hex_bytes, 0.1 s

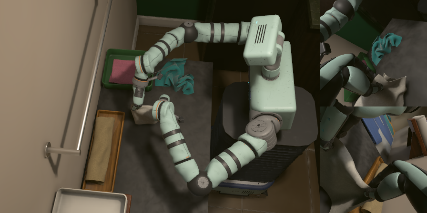R -82 1335 695, -23 97 -1, -11 -4 -99, 0, tips 12 29 105, 14 41 105, 2 39 105. L 32 1336 692, -11 99 5, -10 4 -99, 0, tips 12 -29 105, 14 -42 105, 3 -41 105. Base. Camera 1471, 1 89 46, 100 -2 0

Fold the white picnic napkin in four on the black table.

7D47E17D27FD7D57EEFFF8008008008008008008008008007DB7DD7CD7FB7E57F3FFF800800800800800800800800800800800800
